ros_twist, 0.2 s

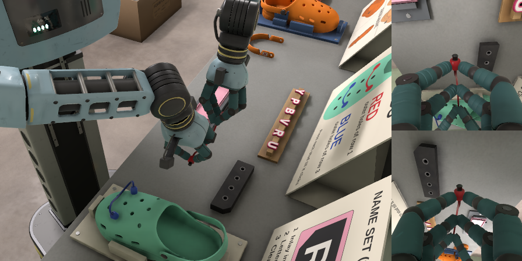R 436 84 123, -8 37 -92, -90 -43 -10, 6, tips 19 -7 129, 19 15 130, -19 5 130, -19 -4 131. L 398 189 126, 8 -26 -96, 96 28 0, 6, tips 19 9 130, 19 -13 130, -19 -5 130, -19 5 130. Base. Camera 853 -295 718, -53 48 -69, 67 74 0

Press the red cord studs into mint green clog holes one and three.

right_twist: {linear: {x: -0.004, y: -0.119, z: 0.062}, angular: {x: 0.61, y: 0.13, z: 0.01}}
right_gripper: {position: 0.000}
right_thumb: {thumb_x: 0.000, thumb_y: 0.000, thumb_z: 0.000}
right_index: {index_x: 0.000, index_y: 0.000, index_z: 0.000}
right_middle: {middle_x: 0.000, middle_y: 0.000, middle_z: 0.000}
right_ring: {ring_x: 0.000, ring_y: 0.000, ring_z: 0.000}
left_twist: {linear: {x: 0.018, y: -0.161, z: 0.161}, angular: {x: -0.38, y: -0.09, z: 0.08}}
left_gripper: {position: 0.000}
left_thumb: {thumb_x: 0.000, thumb_y: 0.000, thumb_z: 0.000}
left_index: {index_x: 0.000, index_y: 0.000, index_z: 0.000}
left_middle: {middle_x: 0.000, middle_y: 0.000, middle_z: 0.000}
left_ring: {ring_x: 0.000, ring_y: 0.000, ring_z: 0.000}
cmd_vel: {linear: {x: 0.000, y: 0.000}, angular: {z: 0.00}}
